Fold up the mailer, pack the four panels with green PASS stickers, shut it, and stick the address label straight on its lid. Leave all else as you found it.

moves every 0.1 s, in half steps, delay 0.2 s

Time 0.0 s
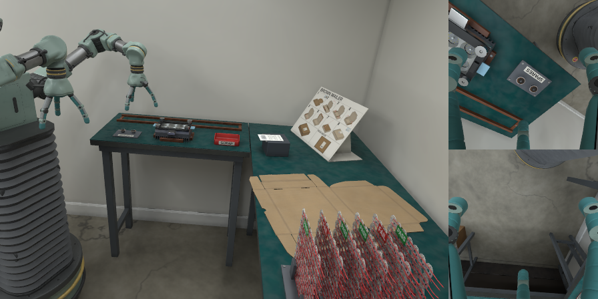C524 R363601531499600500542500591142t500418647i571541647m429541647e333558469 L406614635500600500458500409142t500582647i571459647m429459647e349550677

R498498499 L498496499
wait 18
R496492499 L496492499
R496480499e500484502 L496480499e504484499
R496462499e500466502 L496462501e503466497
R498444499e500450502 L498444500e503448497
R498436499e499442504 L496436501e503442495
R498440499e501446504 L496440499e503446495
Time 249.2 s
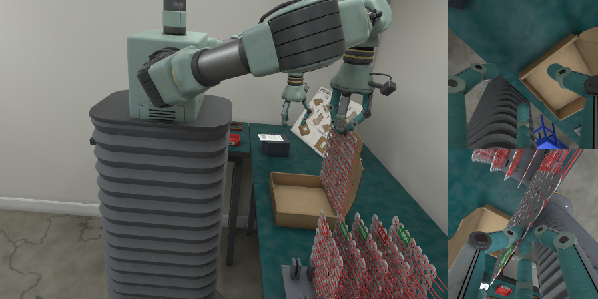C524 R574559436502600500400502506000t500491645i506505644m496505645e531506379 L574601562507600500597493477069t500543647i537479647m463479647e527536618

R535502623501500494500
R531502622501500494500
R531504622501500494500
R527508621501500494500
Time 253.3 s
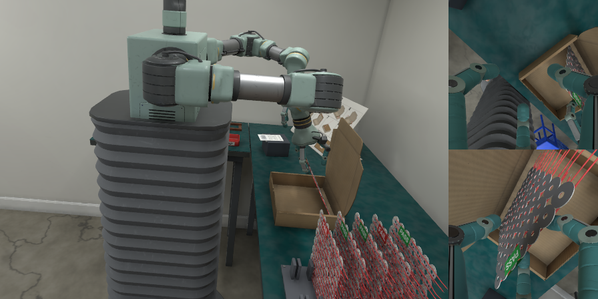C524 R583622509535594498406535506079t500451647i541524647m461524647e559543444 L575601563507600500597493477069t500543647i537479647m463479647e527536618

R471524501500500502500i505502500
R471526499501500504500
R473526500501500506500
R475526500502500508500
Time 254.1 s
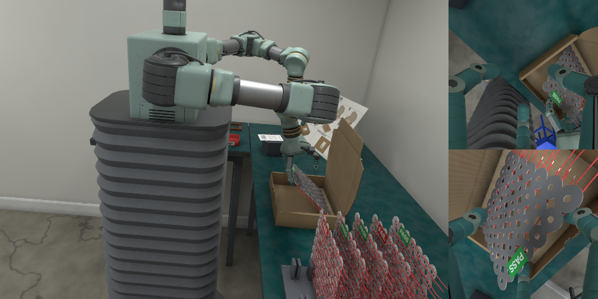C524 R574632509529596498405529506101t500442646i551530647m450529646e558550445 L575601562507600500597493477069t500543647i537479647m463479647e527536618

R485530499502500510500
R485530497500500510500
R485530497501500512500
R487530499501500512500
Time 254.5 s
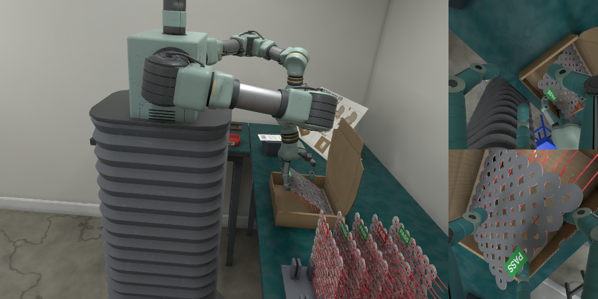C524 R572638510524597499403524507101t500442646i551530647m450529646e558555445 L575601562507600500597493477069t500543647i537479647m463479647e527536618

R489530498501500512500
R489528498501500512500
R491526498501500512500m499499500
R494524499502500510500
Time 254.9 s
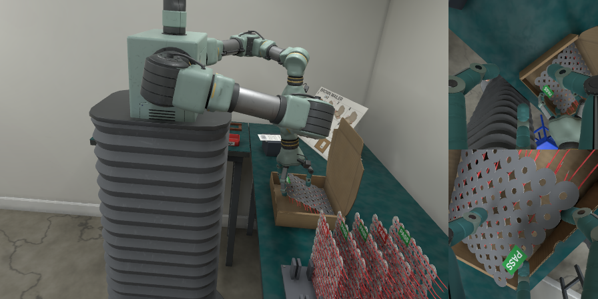C524 R570644510516599499402516507101t500442646i552530647m450530646e557560445 L575601562507600500597493477069t500543647i537479647m463479647e527536618

R494524499502500510500
R491524498500500510500
R491520498500500508500
R491518498501500506500
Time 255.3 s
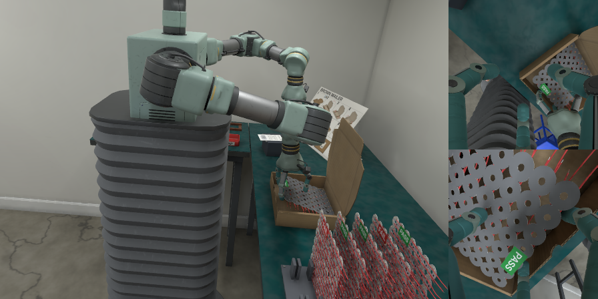C524 R569649510509600500401509507101t500442646i552530647m450529646e556564445 L574601562507600500597493477069t500543647i537479647m463479647e527536618

R491514498501500504500
R491512498
R487510499m500499501
R485506499
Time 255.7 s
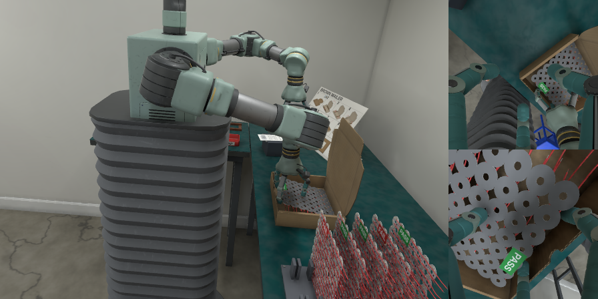C524 R567652510506600500400506507101t500442646i552530647m450529646e555566445 L575601563507600500597493477069t500543647i537479647m463479647e527536618

R487488499
R487470499
R491450498i499501500
R495442497
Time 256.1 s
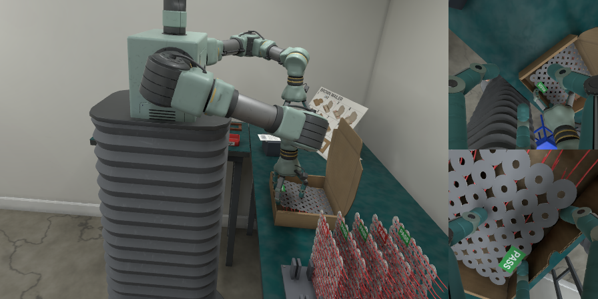C524 R566651510506600500400506507101t500442646i552529647m449528647e555566445 L575601563507600500597493477069t500543647i537479647m463479647e527536618

R498444499i499500500m500501499
R498454499
R498472499500500502500
hold
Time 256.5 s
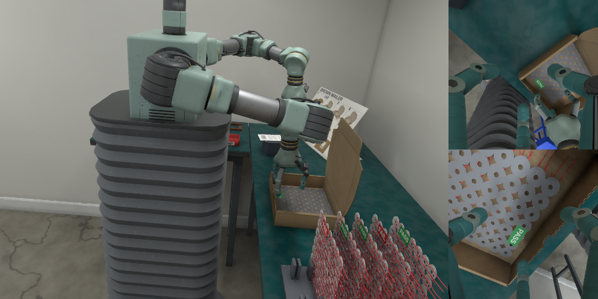C524 R565642510506600500400506507101t500442646i551530647m450529647e557560444 L574601562507600500597493477069t500543647i537479647m463479647e527536618

hold
R498496499
hold
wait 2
R501476494t500508500i493496500m508496500
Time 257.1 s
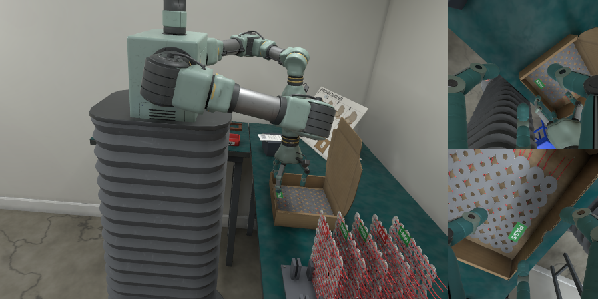C524 R565641510505600500400505507101t500442646i551530647m450529646e557559444 L575601562507600500597493477069t500543647i537479647m463479647e527536618

R504452489t500511500i490494500m511494500
R508416480t500510500i490494500m511494500
R509394469t500506500i490494500m510494500
R514384454t500508500i490494500m510494500
R514386437t500511500i490494500m510494500
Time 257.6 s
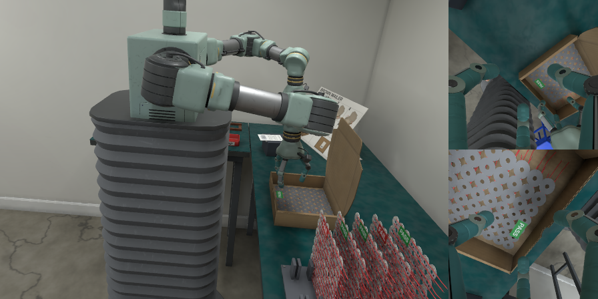C524 R566632508506600500400506507079t500453646i541524647m460523646e559551440 L575601563507600500597493477069t500543647i537479647m463479647e527536618

R514398421t500512500i489494500m510494500
R513408407t500512500i489494500m510494500
R512422394t500512500i491495500m505497500
R511430389t500505500i495497500m504497500
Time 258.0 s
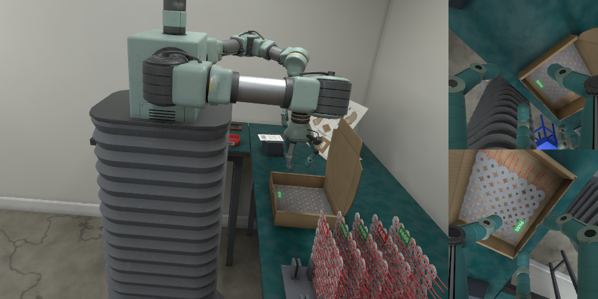C524 R569613497506600500400506507052t500465647i529517647m471517647e559537426 L575601562507600500597493477069t500543647i537479647m463479647e527536618

R509438383t500502500i499499500m501499500
R509444381t500505498i492495497m509495497
R506450377t500502500i499499500m502499500
R507458375t500505499i493496498m506497498
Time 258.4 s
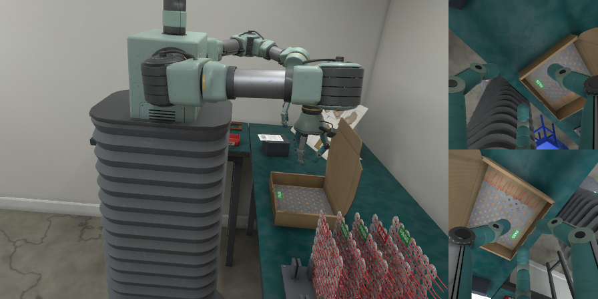C524 R571601478506600500400506507038t500473647i523513647m476514646e554528407 L575601562507600500597493477069t500543647i537479647m463479647e527536618

R506468371t500498501i502501501m498501501
R508476371t500499501
R508486369
R510492370
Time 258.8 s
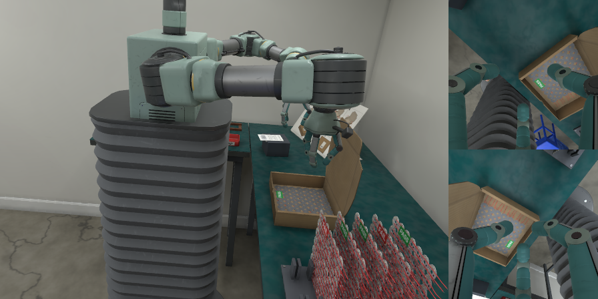C524 R573594456506600500400506507030t500476646i519511646m480511645e544524388 L574601562507600500597493477069t500543647i537479647m463479647e527536618

R510500368499500502500
R512502370e436498429
R512502370499498504500
R512504370499498504500
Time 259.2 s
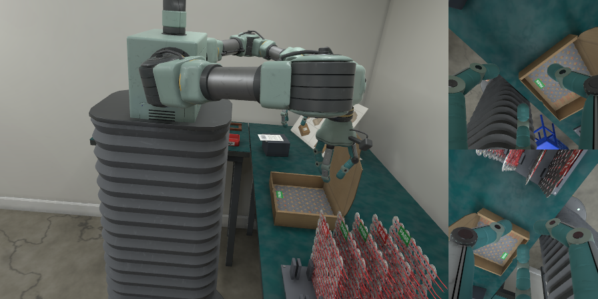C524 R574593433505600500400505507033t500475647i521512646m479512646e532524372 L574601562507600500597493477069t500543647i537479647m463479647e527536618

R510508370499498506500
R507514375
R505532400499500504500
R504548431
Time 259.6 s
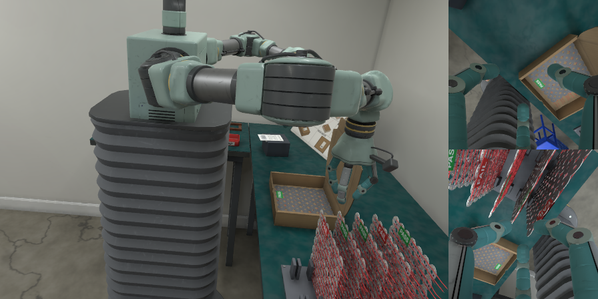C524 R577594410502600500400502506033t500475647i521512646m479512646e522525363 L574601562507600500597493477069t500543647i537479647m463479647e527536618

R502554467
R501546487
R498526499
hold
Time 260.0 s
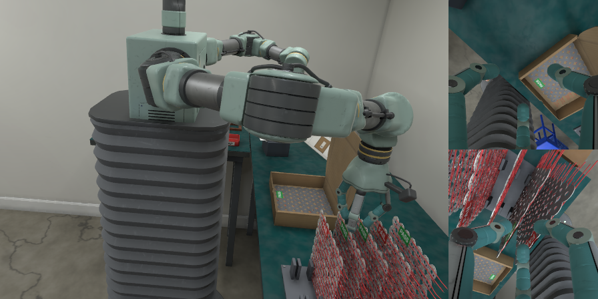C524 R578603398500600500400500506033t500475647i521512646m479512646e519530361 L574600562507600500597493477069t500543647i537479647m463479647e527536618

hold
hold
hold
R498512500500498500500t500505500i497498500m503499501
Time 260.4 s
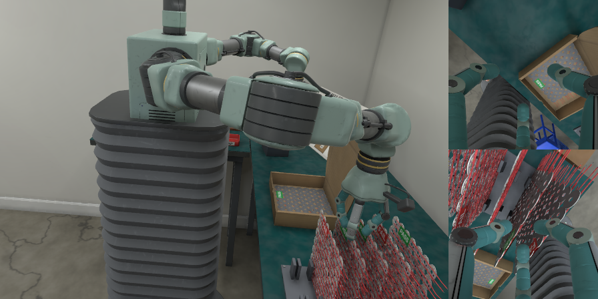C524 R577605398500600500400500506033t500475647i521512646m479512646e519530360 L574601562507600500597493477069t500543647i537479647m463479647e527536618

R500528500t500506500i496498500m503498501
R500542500t500506500i496498500m504498500
R500540500t500506500i496498500m505497500
R500530500t500506500i496498500m505497500
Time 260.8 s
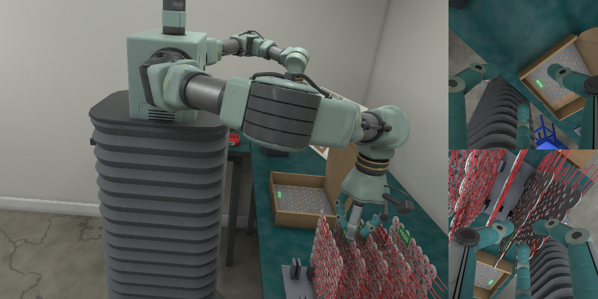C524 R578608398500600500400500505027t500480647i518511647m481511647e520532361 L574601562507600500597493477069t500543647i537479647m463479647e527536618

R500516500t500506500i496497500m505497500
Rt500506500i496497500m505497500
R500498500t500506500i496497500m505497500
Rt500506500i495498500m505497500
